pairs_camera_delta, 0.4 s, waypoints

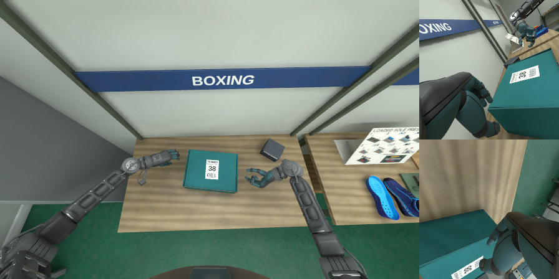R 211 192 768, -87 -21 44, -7 94 32, 17, tips 15 24 124, 15 69 126, 6 43 74, -10 40 66. L -202 119 785, 31 23 92, -81 57 13, 40, tips 15 -19 124, 21 -74 125, 4 -74 125, -13 -75 121. Base. Head 0 66. Camera 978, 0 -41 -91

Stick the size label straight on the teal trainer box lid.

R: position x=+15 y=+3 z=-18 rotation rx=+0.5 ry=+0.0 rz=+0.2 grip=+28 thumb thumb_x=+0 thumb_y=-24 thumb_z=+0 index index_x=+0 index_y=+24 index_z=+0 middle middle_x=+0 middle_y=+0 middle_z=+0 ring ring_x=+0 ring_y=+0 ring_z=+0 | L: position x=-15 y=-2 z=-16 rotation rx=+0.1 ry=+0.0 rz=-0.1 grip=+36 thumb thumb_x=+0 thumb_y=+22 thumb_z=+0 index index_x=+0 index_y=-24 index_z=+0 middle middle_x=+0 middle_y=-22 middle_z=+1 ring ring_x=+0 ring_y=-21 ring_z=+1 | base forward=+0 left=+0 turn_left=+0.0
